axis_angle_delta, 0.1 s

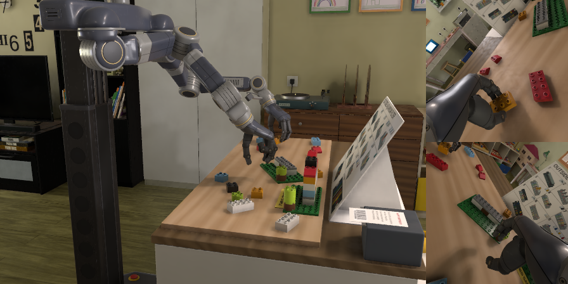R 494 -40 87, -2 3 -100, 79 62 1, 43, tips 15 18 124, 24 76 125, 6 76 125, -10 41 65, -22 40 58. L 498 404 53, 0 0 -100, -90 43 0, 27, tips 15 -26 124, 24 -68 125, 7 -68 125, -10 -40 61, -21 -40 55. Base. Camera 716 -1287 456, -27 93 -24, 96 28 -1

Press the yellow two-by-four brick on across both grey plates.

right position: -2.8 -0.5 -0.6; rotation: -0.04 -0.03 1.00 9.5; gripper: 4.3; thumb: 0.0 0.0 0.0; index: 0.0 0.0 0.0; middle: 0.0 0.0 0.0; ring: 0.0 0.0 0.0; little: 0.0 0.0 0.1
left position: 1.0 -4.7 1.1; rotation: 0.03 0.05 1.00 8.0; gripper: 1.2; thumb: 0.1 -1.4 -0.4; index: -0.1 0.8 -0.2; middle: 0.0 0.8 -0.3; ring: 0.0 0.0 -0.2; little: 0.0 0.0 -0.1
base: 0.0 0.0 0.0
